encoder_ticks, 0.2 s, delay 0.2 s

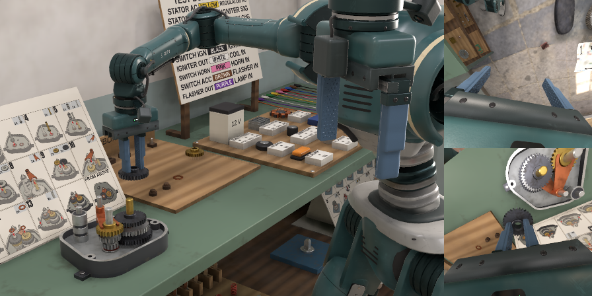R joints 90 58 -99 103 -91 82 -67, 454 -289 143, 0 0 -100, 93 37 0, 23. L joints 0 123 13 94 125 -99 11, 363 447 417, 0 0 -100, 0 100 0, 110. Torso joints 460. Base. Camera 696 994 635, -31 -89 -33, -95 33 0
3077,2712,927,3219,1007,2983,1288,23,2047,3451,2199,3119,3465,926,2171,110,460,0,0,2048

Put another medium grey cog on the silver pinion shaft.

3074,2507,952,3074,1026,3001,1348,0,2048,3450,2198,3119,3465,925,2171,110,460,0,0,2048
